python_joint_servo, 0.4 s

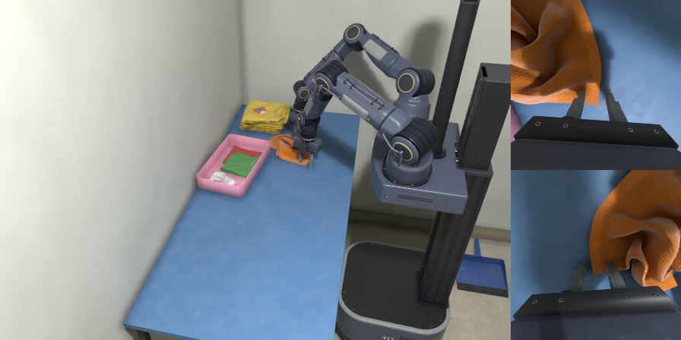R joints 37 65 27 83 -64 46 -124, 515 -313 19, 1 4 -100, 52 85 4, 38. L joints -32 81 0 78 -31 33 -45, 446 -112 16, 3 -3 -100, -96 27 -4, 39. Torso joints 591. Base. Camera 188 1443 1159, 24 -76 -60, -96 -28 -3
right.servo_j([0.639, 1.129, 0.470, 1.454, -1.110, 0.796, -2.164])
right.gripper.move(0.038)
left.servo_j([-0.562, 1.413, 0.003, 1.364, -0.549, 0.579, -0.790])
left.gripper.move(0.039)
torso.move(0.591)
base.move(0.000, 0.000, 0.000)

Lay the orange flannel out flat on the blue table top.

right.servo_j([0.636, 1.140, 0.464, 1.448, -1.114, 0.789, -2.162])
left.servo_j([-0.560, 1.426, 0.001, 1.354, -0.551, 0.576, -0.790])
